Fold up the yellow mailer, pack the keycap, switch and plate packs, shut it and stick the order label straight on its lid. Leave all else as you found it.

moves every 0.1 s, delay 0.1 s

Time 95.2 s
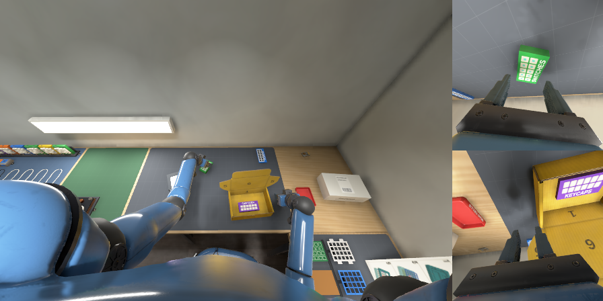C551 R571700330494585552400499490032e550655223 L465723398524587544412500548069e449644297

L501520501
L500514499
L500507499
hold
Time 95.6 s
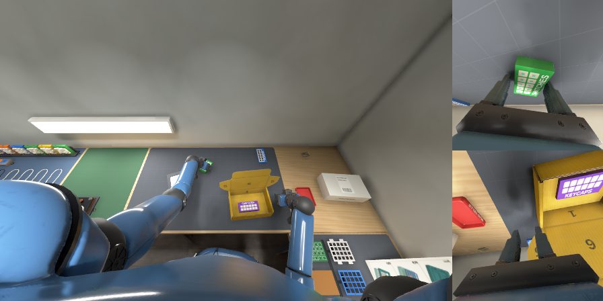C551 R571700330494585552400499490032e550655224 L465730398524587544412500548069e449641302

hold
L500500499500500500497
hold
hold
L500499500500500500497
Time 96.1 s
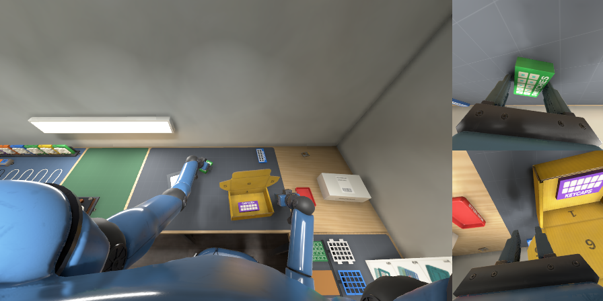C551 R571700330494585552400499490032e550655223 L465730398524587544412500548066e449641302

hold
L500500500500500500497
hold
L500500500500500500497
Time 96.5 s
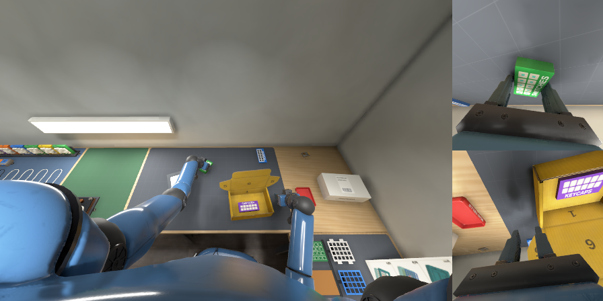C551 R571700330494585552400499490032e550655223 L465730398524587544412500548060e449641302

hold
L500499500500500500497
hold
L500500500500500500497
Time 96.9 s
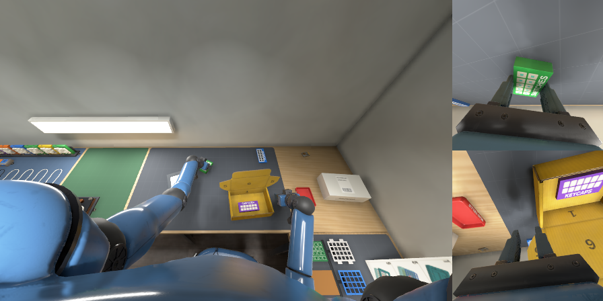C551 R571700330494585552400499490032e550655223 L465730398524587544412500548053e449641302

hold
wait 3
L500484495500502500500
L499468489500504500500
L498465480500505500500
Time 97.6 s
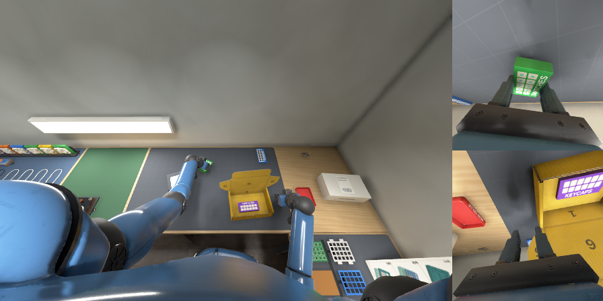C551 R571700330494585552400499490032e550655223 L465723396525587543414500551053e448645295

L497469467500507500500
L497475457500509500500
L498482453500510499500
L501487451500511499500
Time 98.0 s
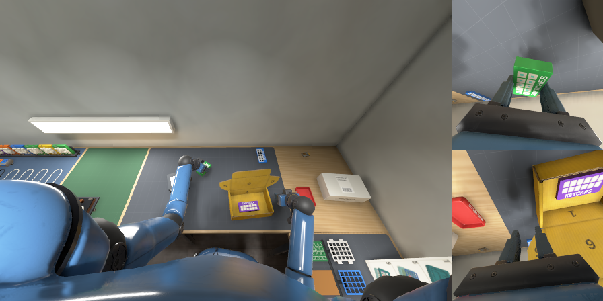C551 R571700330494585552400499490032e550655224 L464712379530587540421500561053e447653276

L503490450500511500500
L504493449500510500500
L505494448500510500500
L506494448500511500500
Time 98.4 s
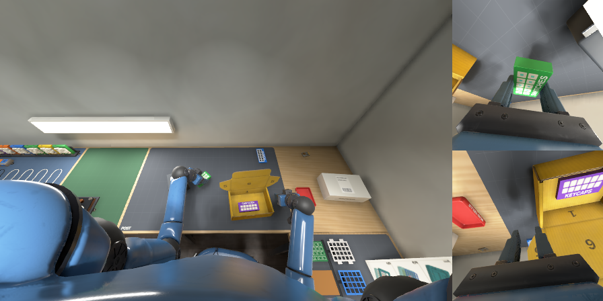C551 R571700330494585552400499490032e550655223 L465708356536587535431499573053e447656256

L506495449500511500500
L507495450499510499500
L511495451499510499500
L519495456500510500500
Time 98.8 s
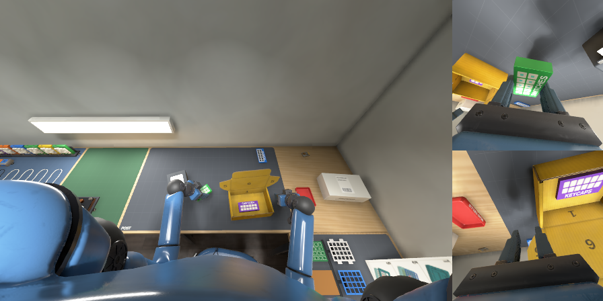C551 R571700330494585552400499490032e550655224 L469705334541587528444500583053e448654237

L530494463500510500500
L540493473500511500500
L547494484500511500500
L550495492499510499500
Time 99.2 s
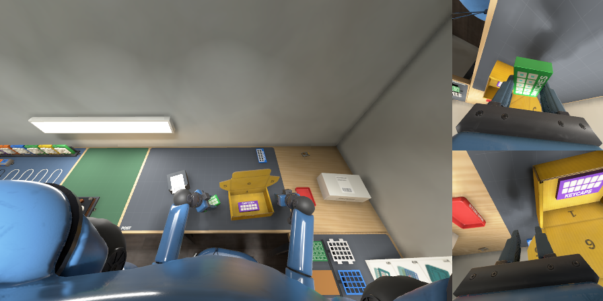C551 R571700330494585552400499490032e550655224 L485703321545587522458499591053e443653230

L551495497499510499500
L551497499500510499500
L552499502500510499500
L552502505500510500500
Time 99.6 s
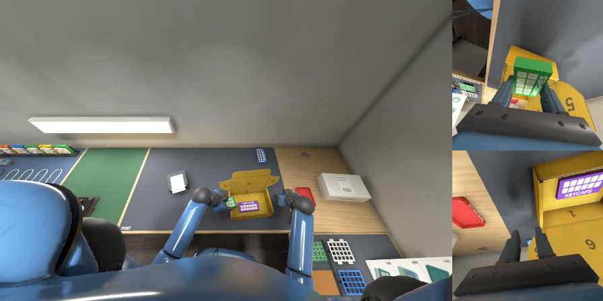C551 R571700330494585552400500490032e550655223 L508702320548587514472500596053e441655241

L551505508500510500500
L550507511500510499500
L550509513500510499500
L540508511500508500500
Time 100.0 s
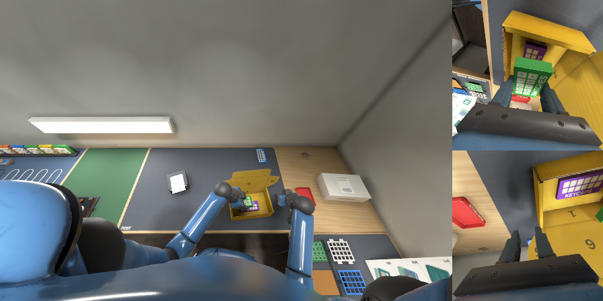C551 R571700330494585552400500490032e550655224 L530705324550587506488500599053e451655257

L520503507500504500500
hold
hold
hold
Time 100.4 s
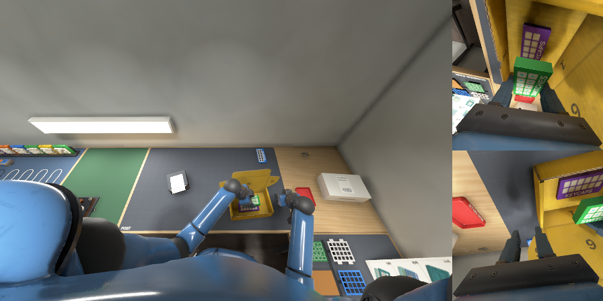C551 R571700330494585552400499490032e550655224 L535706325550587505491500600053e455655261

L500500500
hold
L501500501
hold
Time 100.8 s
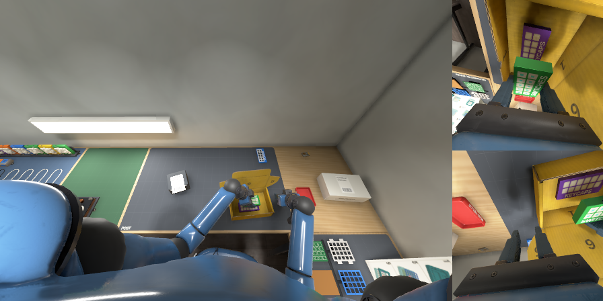C551 R571700330494585552400499490032e550655223 L535706325550587505491500600053e455655261

L500500500
hold
hold
L500515500
L500530500
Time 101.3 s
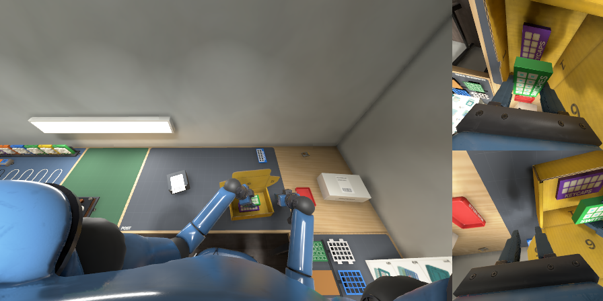C551 R571700330494585552400499490032e550655224 L535707326550587505491500600053e455655262

L500535500
L500533500
L499525500
L499515500500500500514
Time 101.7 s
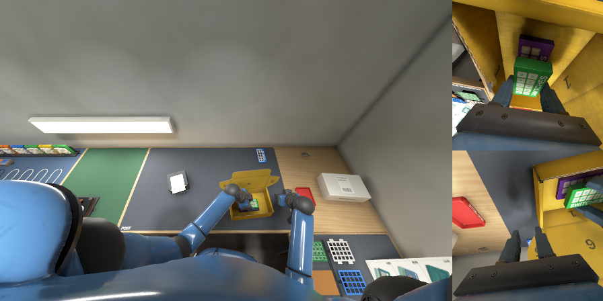C551 R571700330494585552400499490032e550655223 L535722325550587504491500600053e456655263

L500506500
hold
L500500499
hold
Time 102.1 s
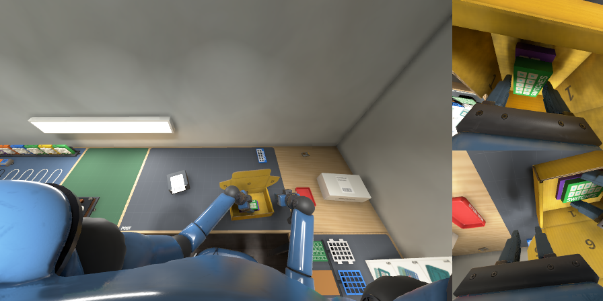C551 R571700330494585552400499490032e550655224 L535725325550587504491500600067e456655263

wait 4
L500499500
hold
hold
R519497497498503501500 L495478498
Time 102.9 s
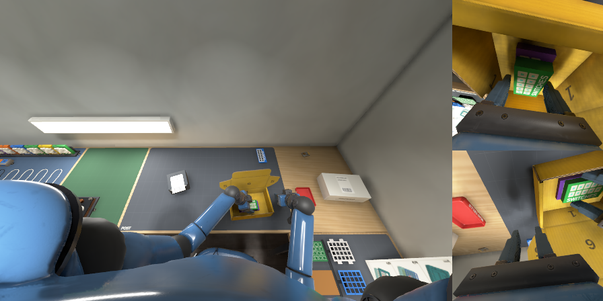C551 R571700330494585552400499490032e550655224 L535725325550587504491500600067e456655263

R538493494496507502500 L489457497
R545492493496508502500 L477458494
R545492493496508502540 L465467490
R544492492495508501540 L457475488
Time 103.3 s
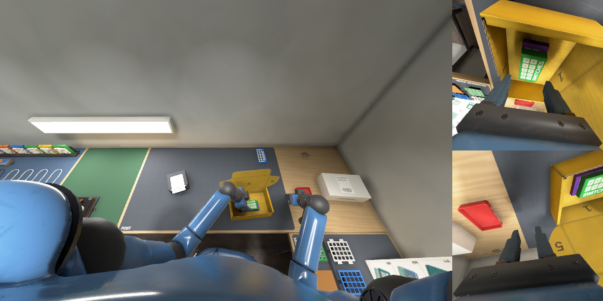C551 R590697327497588548400496501032e551656231 L525708323550587505491500600067e449656255

R543492492495508501540 L454480487
R544492493495508501540 L452483486
R544493493495508501527 L455485487
R544493493496508501500 L473491492
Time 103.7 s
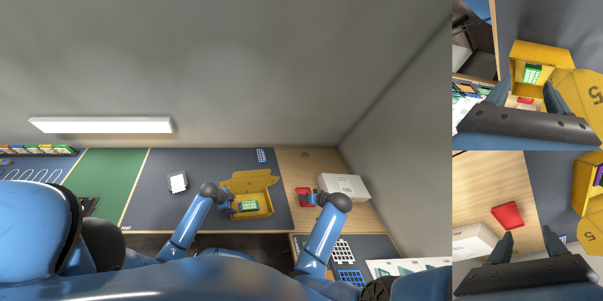C551 R609693324500591542401494514074e558655240 L505700317550586505491500600067e443655242

R545493493496508501500
R545493493495508501500
R541493494496508501500
R525495497498505500500 L499500500
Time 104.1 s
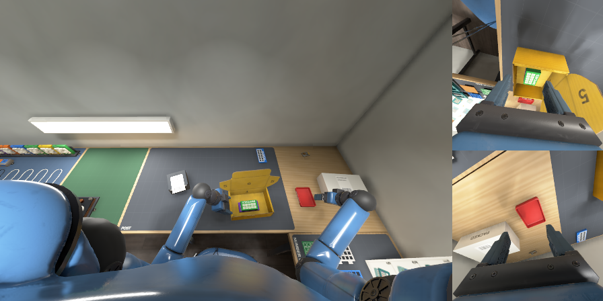C551 R628690321503593536404493526075e568653248 L503699316550587504491500600067e442655241

hold
R499499499
hold
hold
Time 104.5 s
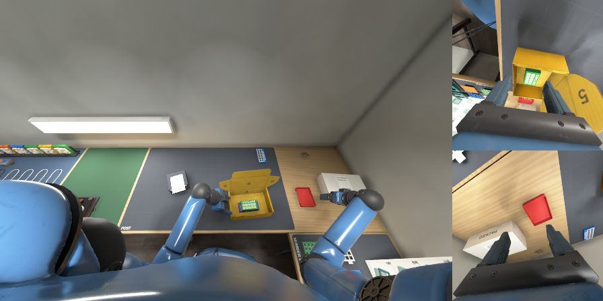C551 R631690320504593535404494527075e570653249 L503699316550587504491500600067e442655241

hold
hold
R501500501
hold
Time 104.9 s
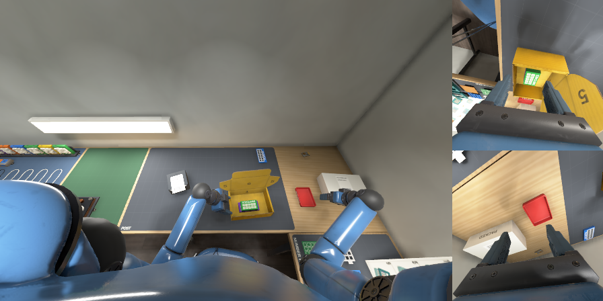C551 R630690320504593535404494527075e570653248 L503699316550587504491500600067e442655240

hold
hold
B500499503
B501497511
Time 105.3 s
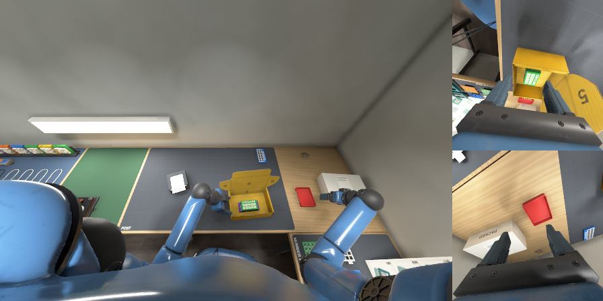C551 R631690321504593535404494527075e570653249 L503699316550587504491500600067e442655241

R500500500 B502495523
B503492535
B504489545
B505486554
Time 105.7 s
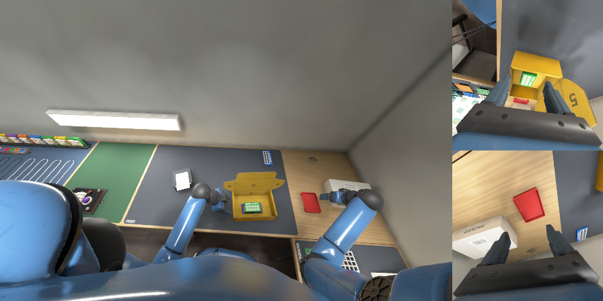C551 R631690321504593535404494527075e570653249 L503699316550587504491500600067e442655241

B506484562
B506483568
B507482572
B507482574
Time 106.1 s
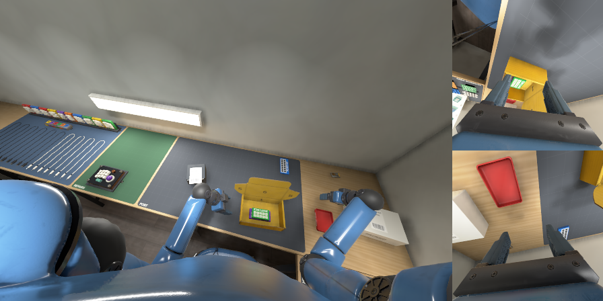C551 R630690321504593535404494527075e570653249 L503699316550587504491500600067e442655241

B507482575
B507483573
B507483570
B506484564
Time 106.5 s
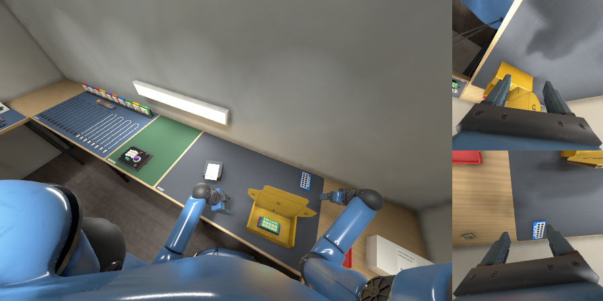C551 R631690321504594535404494527075e570653249 L503699316550587504491500600067e442655240

B505486557
B505488548
B504491538
B502494527
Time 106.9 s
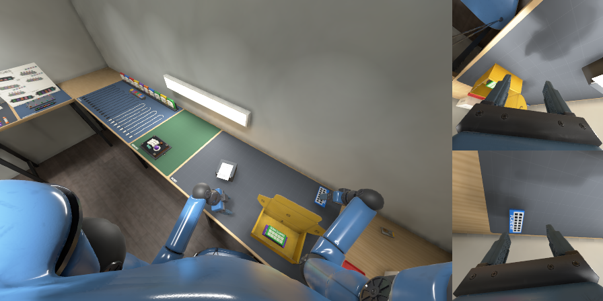C551 R630690321504594535404494527075e569653249 L503699316550587504491500600067e442655241

B501496516
hold
hold
hold
